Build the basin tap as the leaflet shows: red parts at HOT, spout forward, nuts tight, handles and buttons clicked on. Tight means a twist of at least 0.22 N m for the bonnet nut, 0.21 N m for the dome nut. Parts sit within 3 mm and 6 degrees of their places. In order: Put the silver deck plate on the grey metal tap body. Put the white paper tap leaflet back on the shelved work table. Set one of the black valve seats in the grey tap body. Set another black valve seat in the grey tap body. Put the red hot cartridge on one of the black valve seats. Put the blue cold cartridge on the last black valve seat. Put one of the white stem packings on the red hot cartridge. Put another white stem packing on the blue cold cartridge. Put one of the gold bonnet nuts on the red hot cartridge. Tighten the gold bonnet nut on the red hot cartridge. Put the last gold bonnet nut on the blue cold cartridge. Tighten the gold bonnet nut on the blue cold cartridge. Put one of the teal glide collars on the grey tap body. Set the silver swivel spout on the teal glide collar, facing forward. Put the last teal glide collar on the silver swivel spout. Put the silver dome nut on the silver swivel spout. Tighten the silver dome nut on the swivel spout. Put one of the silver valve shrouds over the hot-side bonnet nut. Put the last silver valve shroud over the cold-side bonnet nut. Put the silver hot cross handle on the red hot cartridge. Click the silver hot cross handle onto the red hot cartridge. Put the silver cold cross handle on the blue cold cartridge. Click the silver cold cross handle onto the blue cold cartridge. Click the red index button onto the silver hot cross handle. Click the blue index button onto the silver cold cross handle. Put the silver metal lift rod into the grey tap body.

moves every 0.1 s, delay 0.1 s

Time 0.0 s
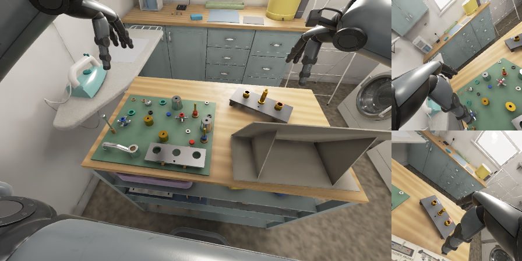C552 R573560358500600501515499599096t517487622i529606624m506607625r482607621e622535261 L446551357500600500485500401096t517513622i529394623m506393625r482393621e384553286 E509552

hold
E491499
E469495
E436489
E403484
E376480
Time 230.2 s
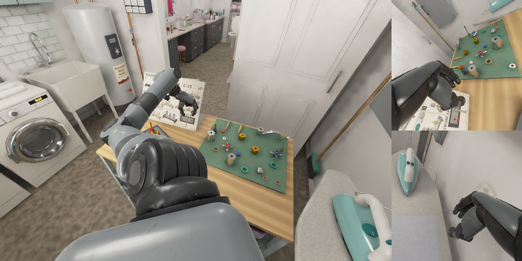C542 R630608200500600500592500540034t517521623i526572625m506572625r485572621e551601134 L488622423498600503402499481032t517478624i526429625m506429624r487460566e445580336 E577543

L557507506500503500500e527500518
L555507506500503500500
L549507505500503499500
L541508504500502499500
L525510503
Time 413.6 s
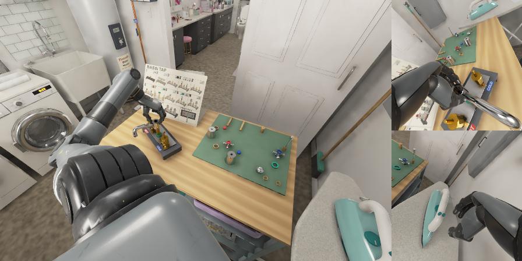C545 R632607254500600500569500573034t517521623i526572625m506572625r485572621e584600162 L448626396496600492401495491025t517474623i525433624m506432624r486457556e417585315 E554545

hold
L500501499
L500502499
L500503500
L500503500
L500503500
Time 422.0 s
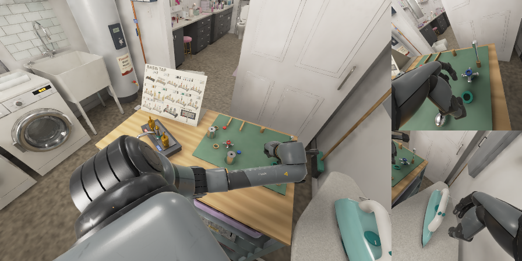C545 R631607254500600500569500573034t517521623i526572625m506572625r485572621e584600162 L592651357525597501515497401027t518484608i527424609m506456575r487460566e497613309 E554545

L501508499
hold
hold
hold
L500504500t500498500i500502500
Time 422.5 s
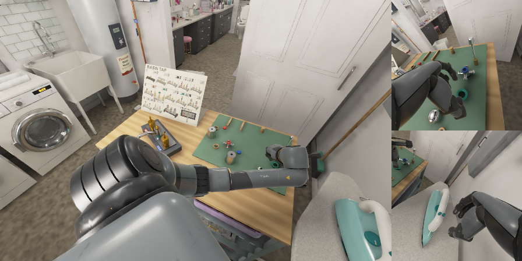C545 R632607254500600500569500573034t517521623i526572625m506572625r485572621e585600162 L593654356525597501516497401027t518484608i527424609m506456575r487460566e499612310 E554545

L500509500t500496500i500504499m500500499
L499515499t500498500i500502500m500499500
L499519499t500496499i500504499m500500499r500500499
L500517499t500501500i500499500m500500501r500500501
L500513500499500500500
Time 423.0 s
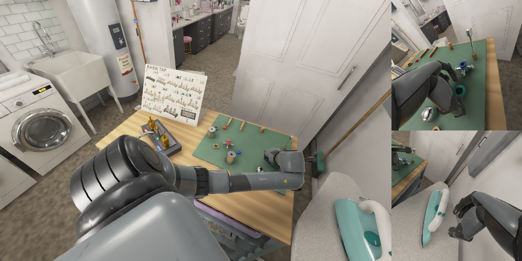C545 R632607254500600500569500573034t517521623i526572625m506572625r485572621e584600162 L593661356525597501516497401022t518480607i526427609m506456574r487460566e498613309 E554545

L500510500r500500501e499499503
L500507500e498498505
hold
L500505500500500500500i500499501
hold
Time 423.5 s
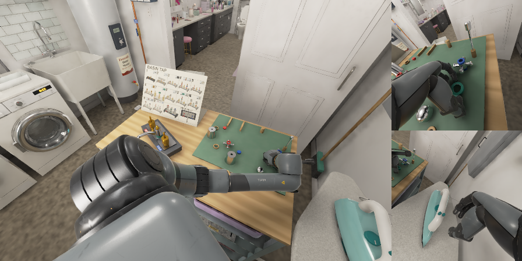C545 R632607255501600500569500573034t517521623i526572625m506572625r485572621e585600162 L594664356526597501516497401024t518482607i526426608m506456575r487460567e499612310 E554545

Lt499500501i500499502
L499504500t500498501i500502502
L499503500t500496501i500504501
L500502500t500495500i500505500
Li500505500
Li500505500
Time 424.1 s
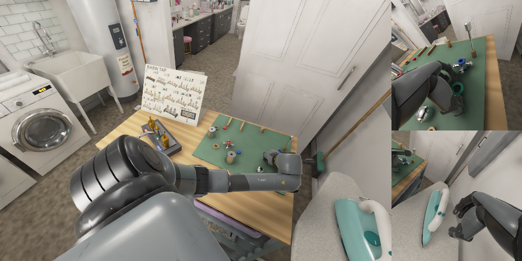C545 R632607254500600500569500573034t517521623i526572625m506572625r485572621e584600162 L594663356526597501516497401018t518478607i526430608m506456575r487460567e498612310 E554545

L499499500t500502500i500500501
L499496500t500501500i500501500m500500498r500500498
L500491500t500498500i500502499m500500497r500500497
L500487499i500503499
L500488500m500500497r500500497
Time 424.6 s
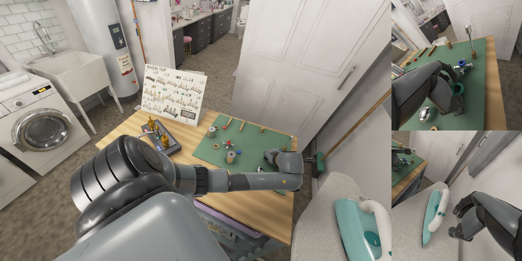C545 R632607254500600500569500573034t517521623i526572625m506572625r485572621e584600162 L593661356526597500516496401017t517478608i526432609m506456573r487460565e498612310 E554545

L500492500m500500497r500500497
L500496500i500503499m500500497
Lr500499498
Lt501498499
hold
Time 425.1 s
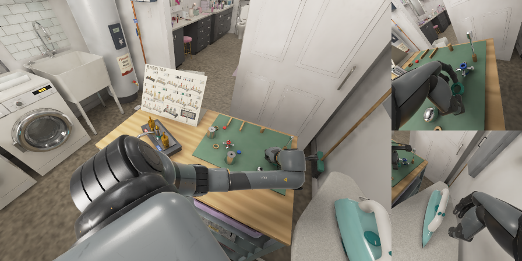C545 R632607254500600500569500573034t517521623i526572625m506572625r485572621e584600162 L593658356525597500516496401016t517477608i526433609m506456569r487459561e498612310 E554545

L498499500500501500500
L492498504500503500500
L484496508500506500500
L476495511499509500500
L471494514499511500500e464503513
